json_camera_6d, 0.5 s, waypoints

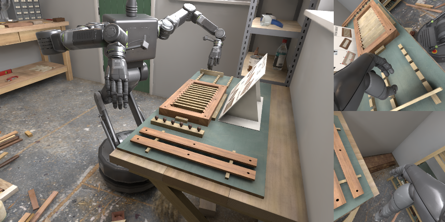R -157 -47 808, -5 88 47, 20 47 -86, 96, tips 15 -12 123, 21 106 124, 4 106 125, -13 107 122, -28 104 102. L 313 -310 1586, 0 83 56, 40 -52 76, 29, tips 15 -25 124, 24 -68 125, 6 -69 125, -10 -40 66, -22 -40 59. Base. Camera 1333, 5 -88 -47
{"right": {"position": [-0.157, -0.047, 0.808], "rotation": [0.979, -0.051, 0.198, 0.198, 0.470, -0.860], "gripper": 0.096, "thumb": [0.015, -0.012, 0.123], "index": [0.021, 0.106, 0.124], "middle": [0.004, 0.106, 0.125], "ring": [-0.013, 0.107, 0.122], "little": [-0.028, 0.104, 0.102]}, "left": {"position": [0.313, -0.310, 1.586], "rotation": [-0.917, -0.228, 0.327, 0.399, -0.516, 0.758], "gripper": 0.029, "thumb": [0.015, -0.025, 0.124], "index": [0.024, -0.068, 0.125], "middle": [0.006, -0.069, 0.125], "ring": [-0.010, -0.040, 0.066], "little": [-0.022, -0.040, 0.059]}, "base": [0.000, 0.000, 0.000]}

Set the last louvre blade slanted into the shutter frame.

{"right": {"position": [-0.157, -0.048, 0.809], "rotation": [0.979, -0.050, 0.198, 0.198, 0.471, -0.860], "gripper": 0.096, "thumb": [0.015, -0.012, 0.123], "index": [0.021, 0.106, 0.124], "middle": [0.004, 0.106, 0.125], "ring": [-0.013, 0.107, 0.122], "little": [-0.028, 0.104, 0.102]}, "left": {"position": [0.334, -0.319, 1.651], "rotation": [-0.916, -0.230, 0.329, 0.401, -0.476, 0.783], "gripper": 0.029, "thumb": [0.015, -0.025, 0.124], "index": [0.024, -0.068, 0.125], "middle": [0.006, -0.069, 0.125], "ring": [-0.010, -0.040, 0.066], "little": [-0.021, -0.040, 0.059]}, "base": [0.000, 0.000, 0.000]}
